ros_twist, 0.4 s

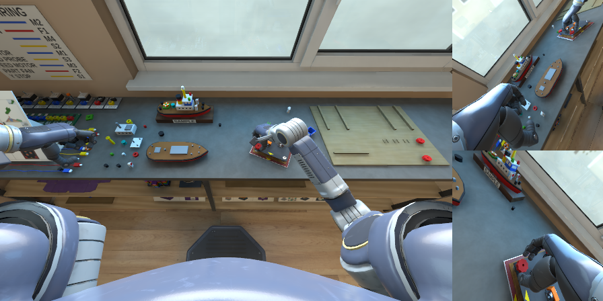R 499 -145 63, 0 -1 -100, 95 30 -1, 34, tips 14 22 124, 24 71 125, 6 71 125, -10 40 63, -22 40 56. L 344 420 232, 0 -1 -100, -88 48 0, 21, tips 17 -22 107, 17 -72 108, 6 -43 74, -10 -40 66, -21 -39 60. Base. Head 0 57. Camera 101 1 632, 54 0 -84, 0 -100 0

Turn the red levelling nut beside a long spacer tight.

right_twist: {linear: {x: 0.001, y: 0.000, z: -0.003}, angular: {x: 0.01, y: 0.00, z: 2.08}}
right_gripper: {position: 0.034}
right_thumb: {thumb_x: 0.000, thumb_y: 0.000, thumb_z: 0.000}
right_index: {index_x: 0.000, index_y: 0.000, index_z: 0.000}
right_middle: {middle_x: 0.000, middle_y: 0.000, middle_z: 0.000}
right_ring: {ring_x: 0.000, ring_y: -0.001, ring_z: 0.003}
right_little: {little_x: -0.001, little_y: 0.000, little_z: 0.005}
left_twist: {linear: {x: 0.001, y: -0.001, z: 0.000}, angular: {x: 0.00, y: 0.00, z: 0.00}}
left_gripper: {position: 0.021}
left_thumb: {thumb_x: 0.000, thumb_y: 0.000, thumb_z: 0.000}
left_index: {index_x: 0.000, index_y: 0.000, index_z: 0.000}
left_middle: {middle_x: 0.000, middle_y: 0.000, middle_z: 0.000}
left_ring: {ring_x: 0.000, ring_y: 0.000, ring_z: 0.000}
left_little: {little_x: 0.000, little_y: 0.000, little_z: 0.000}
cmd_vel: {linear: {x: 0.000, y: 0.000}, angular: {z: 0.000}}
head: {pan: 0.00, tilt: 0.00}
